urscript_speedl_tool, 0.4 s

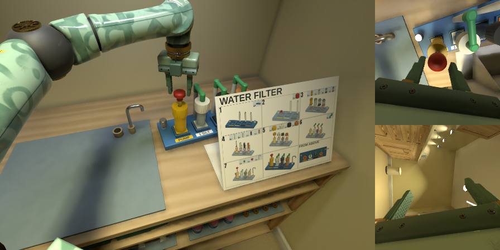R 113 679 -376, -77 -29 -57, 45 -88 -16, 110. L -26 338 494, -1 100 1, 98 1 -18, 50. Base. Camera 1424, 0 71 71, 100 0 0

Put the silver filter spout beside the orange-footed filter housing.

speedl(in_tool([0.000, 0.000, 0.000, 0.00, 0.00, 0.00]), a=5) # right
rq_move(0) # right
speedl(in_tool([-0.004, -0.084, -0.085, -0.07, 0.01, -0.99]), a=5) # left
rq_move(185) # left
set_base([0.000, 0.000, 0.000])
